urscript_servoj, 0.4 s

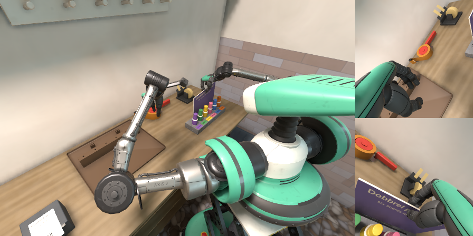R joints 111 31 -87 91 -112 68 -141, 621 -40 212, 15 -6 -99, 92 38 11, 0, tips 15 39 124, 25 51 125, 7 53 125, -10 43 56, -22 42 51. L joints 110 89 -59 126 92 -94 36, 401 326 292, 0 1 -100, -100 0 0, 25, tips 15 -27 124, 24 -67 126, 6 -67 125, -10 -40 66, -21 -39 59. Torso joints 208. Base. Camera -159 440 717, 72 -27 -63, -34 -94 2
servoj([1.9387, 0.5477, -1.5116, 1.5819, -1.9528, 1.1954, -2.4542]) # right
rq_move(255) # right
set_thumb([0.015, 0.039, 0.124]) # right
set_index([0.025, 0.051, 0.125]) # right
set_middle([0.007, 0.053, 0.125]) # right
set_ring([-0.010, 0.043, 0.056]) # right
set_little([-0.022, 0.042, 0.051]) # right
servoj([1.9142, 1.5517, -1.0342, 2.1978, 1.6006, -1.6330, 0.6370]) # left
rq_move(189) # left
set_thumb([0.015, -0.027, 0.124]) # left
set_index([0.024, -0.067, 0.126]) # left
set_middle([0.006, -0.067, 0.125]) # left
set_ring([-0.010, -0.040, 0.066]) # left
set_little([-0.021, -0.039, 0.059]) # left
set_torso([0.208])
set_base([0.000, 0.000, 0.0000])

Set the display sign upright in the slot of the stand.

servoj([1.9293, 0.5472, -1.5229, 1.5925, -1.9724, 1.1957, -2.4252]) # right
set_thumb([0.020, 0.060, 0.115]) # right
set_index([0.020, 0.040, 0.120]) # right
set_middle([0.006, 0.042, 0.119]) # right
set_little([-0.021, 0.042, 0.051]) # right
servoj([1.9143, 1.5525, -1.0341, 2.1982, 1.6011, -1.6327, 0.6368]) # left
set_base([0.000, 0.000, 0.0001])
